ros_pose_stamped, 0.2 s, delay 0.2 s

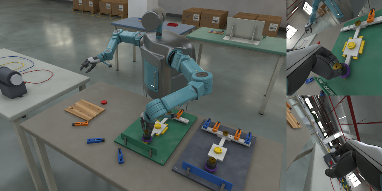R 536 -292 107, 70 -8 -71, 68 37 63, 29, tips 15 17 124, 15 77 125, 6 44 74. L 431 475 77, 1 0 -100, 9 100 0, 19, tips 16 -30 124, 24 -63 125, 6 -64 125. Base. Camera 834 1166 748, -41 -76 -51, -88 47 2
right_pose: {position: {x: 0.5356, y: -0.2922, z: 0.1066}, orientation: {x: 0.532, y: 0.756, z: 0.182, w: 0.335}}
right_gripper: {position: 0.0287}
right_thumb: {thumb_x: 0.0147, thumb_y: 0.0166, thumb_z: 0.1242}
right_index: {index_x: 0.0153, index_y: 0.0770, index_z: 0.1254}
right_middle: {middle_x: 0.0062, middle_y: 0.0436, middle_z: 0.0740}
left_pose: {position: {x: 0.4308, y: 0.4752, z: 0.0771}, orientation: {x: 0.047, y: 0.999, z: -0.001, w: 0.003}}
left_gripper: {position: 0.0192}
left_thumb: {thumb_x: 0.0165, thumb_y: -0.0296, thumb_z: 0.1240}
left_index: {index_x: 0.0241, index_y: -0.0634, index_z: 0.1251}
left_middle: {middle_x: 0.0058, middle_y: -0.0641, middle_z: 0.1248}
base: {forward: 0.0000, left: 0.0000, turn_left: 0.000}

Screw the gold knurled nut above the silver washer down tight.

right_pose: {position: {x: 0.5355, y: -0.2921, z: 0.1066}, orientation: {x: 0.532, y: 0.756, z: 0.182, w: 0.335}}
right_gripper: {position: 0.0286}
right_thumb: {thumb_x: 0.0149, thumb_y: 0.0174, thumb_z: 0.1242}
right_index: {index_x: 0.0149, index_y: 0.0774, index_z: 0.1255}
right_middle: {middle_x: 0.0062, middle_y: 0.0436, middle_z: 0.0732}
left_pose: {position: {x: 0.4282, y: 0.4784, z: 0.0782}, orientation: {x: -0.248, y: 0.969, z: 0.003, w: -0.001}}
left_gripper: {position: 0.0238}
left_thumb: {thumb_x: 0.0169, thumb_y: -0.0265, thumb_z: 0.1240}
left_index: {index_x: 0.0246, index_y: -0.0658, index_z: 0.1252}
left_middle: {middle_x: 0.0059, middle_y: -0.0671, middle_z: 0.1251}
